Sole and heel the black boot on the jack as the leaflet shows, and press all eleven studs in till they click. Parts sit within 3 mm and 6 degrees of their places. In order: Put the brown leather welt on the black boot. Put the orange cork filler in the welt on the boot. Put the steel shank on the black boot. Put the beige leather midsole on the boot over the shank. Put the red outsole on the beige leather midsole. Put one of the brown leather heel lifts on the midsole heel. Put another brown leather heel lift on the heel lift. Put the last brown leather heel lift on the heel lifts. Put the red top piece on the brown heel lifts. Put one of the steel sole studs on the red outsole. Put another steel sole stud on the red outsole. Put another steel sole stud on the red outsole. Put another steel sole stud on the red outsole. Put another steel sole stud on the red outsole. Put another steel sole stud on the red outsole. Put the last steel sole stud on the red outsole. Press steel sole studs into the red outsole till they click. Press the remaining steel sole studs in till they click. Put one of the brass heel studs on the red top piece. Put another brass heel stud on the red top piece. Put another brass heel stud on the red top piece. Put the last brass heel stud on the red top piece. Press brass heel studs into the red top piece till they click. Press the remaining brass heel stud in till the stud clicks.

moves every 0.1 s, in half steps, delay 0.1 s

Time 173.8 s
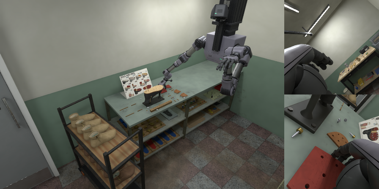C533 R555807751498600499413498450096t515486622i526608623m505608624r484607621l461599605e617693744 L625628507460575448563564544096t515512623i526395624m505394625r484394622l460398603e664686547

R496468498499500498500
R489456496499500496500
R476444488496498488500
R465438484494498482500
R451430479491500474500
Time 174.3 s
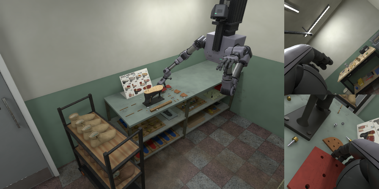C533 R553798749502600498413500450096t515486622i526608623m505608624r484607621l461599605e621687752 L625627507460575448563564544096t515512623i526395624m505394625r484394622l460398603e664686547

R443426475489502468500
R438426472489502466500
R437424467491504464500
R442426464495508466500t501526504i499485504m500492501r500495501
R447430460500512470500
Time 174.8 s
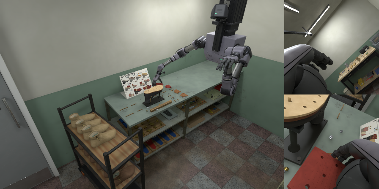C533 R539778741531594488416522450096t514486622i526608623m505608624r484608621l461599605e607679751 L625627507460575448563564544096t515512623i526395624m505394625r484394622l460398603e664686547

R452434454508518474500
R458440451514524479500
R469450453519526483500
R476458453522528486500
R485466454521528491500
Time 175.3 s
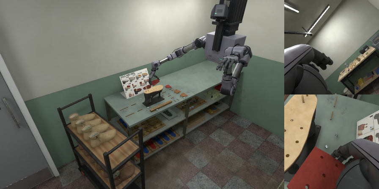C533 R529762730548587490415543470096t514487622i526608623m505608624r484607621l461599605e602680748 L625627507460575448563564544096t515512623i526395624m505394625r484394622l460398603e664686547

R488470454521528494500t502525505i499485504r500496501
R490474454522530496500
R493476455520532500500
R499482458517532502500
R501484462515532506500
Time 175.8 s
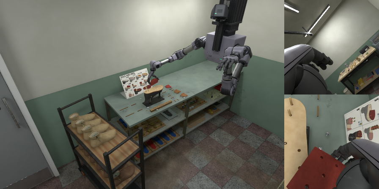C533 R526755719548587493413548503096t515486622i526608623m505608624r484607621l461599605e603686743 L625627507460575448563564544096t515512623i526395624m505394625r484394622l460398603e664686547

R505488461514532509500
R509492463514532515500
R512498466512532516500
R513498468511530517500
R513500468511530517500
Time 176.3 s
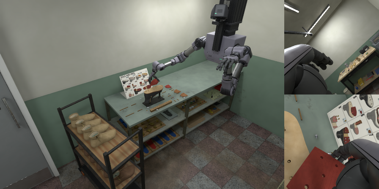C533 R528753709536593492413536534096t515486622i526608623m505608624r484607621l461599605e609694738 L625627507460575448563564544096t515512623i526395624m505394625r484394622l460398603e664686547

R514500469511530517500
R513498468511530517500
R513498468511530517500
R512500466511530517500
R512500466511532517500
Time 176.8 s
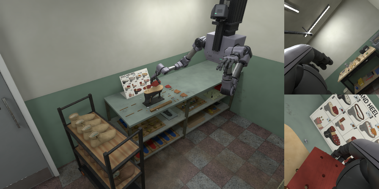C533 R530753702520598493420521557096t515486622i526608623m505608624r484607621l461599605e615703728 L625627507460575448563564544096t515512623i526395624m505394625r484394622l460398603e664686547

R513500468511530517500
R511500469512530516500
R511500469511526514500
R509502473508524514500
R508514481506518511500
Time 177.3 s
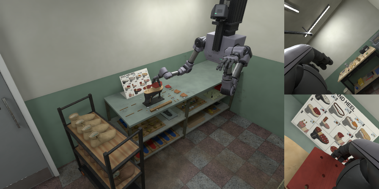C533 R533753694504600499437503577096t515486622i526608623m505608624r484607621l461599605e621712710 L625627507460575448563564544096t515512623i526395624m505394625r484394622l460398603e664686547

R505526486505512506500
R501526492502506503500t501524505i499486504r499496501
R500518497
R501510502
hold
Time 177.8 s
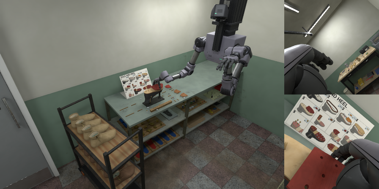C533 R534758691498600502445497583096t515486622i526608623m505608624r484607621l461599605e624714702 L625627507460575448563564544096t515512623i526395624m505394625r484394622l460398603e664686547

R500500500
hold
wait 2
R499500506
R501500512
R502500519498502501500
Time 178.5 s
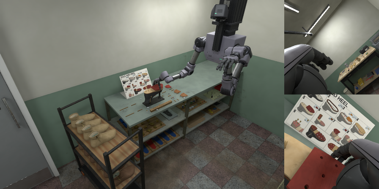C533 R534758691498600502445497583096t515486622i526608623m505608624r484607621l461599605e624714703 L625627507460575448563564544096t515512623i526395624m505394625r484394622l460398603e664686547

R501502522
R501506522498500501500
R502510516498500501500
R502510509
R501508504
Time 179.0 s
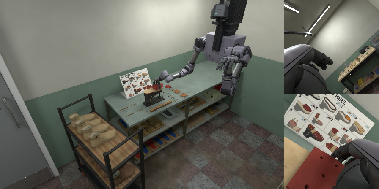C533 R534760696497600501445498584096t515486622i526608623m505608624r484607621l461599605e625713708 L625627507460575448563564544096t515512623i526395624m505394625r484394622l460398603e664686547

hold
Rt501523505i500486504m500491502r499496501
hold
hold
R500502500
R500506500t501524505i500487504m500493501r499494502
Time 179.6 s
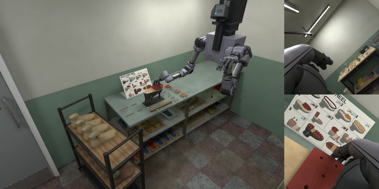C533 R534761696497600501445498584096t515485622i526607624m505607625r484607621l461599605e625713708 L625627507460575448563564544096t515512623i526395624m505394625r484394622l460398603e664686547

R500510500498500501500
R500510500
R500510500i500487504r499495501
R500512500i500487503r499496501
R499508498i500487503r499496501
